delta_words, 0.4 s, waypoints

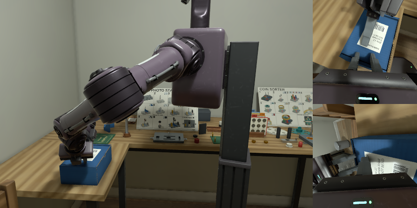R -308 409 851, -6 76 -65, 6 65 76, 0. L -295 410 803, -16 73 66, 97 1 23, 30. Base. Camera 1304, 0 22 98, 100 -1 0

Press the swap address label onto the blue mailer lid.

R right 3 down 5 away 48 tipaway 0 L right 1 down 8 tipnear 1 tipright 1 close 1 B500500501
